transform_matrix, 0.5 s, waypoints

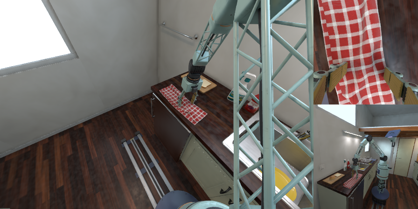R 754 212 193, 0 0 -100, 57 -82 0, 106. Base. Head 19 48. Camera 54 235 907, 63 21 -75, 32 -95 0
matrix: 0.818 0.575 0.002 0.754 0.575 -0.818 0.001 0.212 0.002 0.000 -1.000 0.193; gripper: 0.106
base: 0.000 0.000 0.000
head: 0.329 0.844

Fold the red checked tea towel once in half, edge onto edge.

matrix: 0.818 0.575 0.002 0.749 0.575 -0.818 0.002 0.218 0.002 0.000 -1.000 0.190; gripper: 0.112
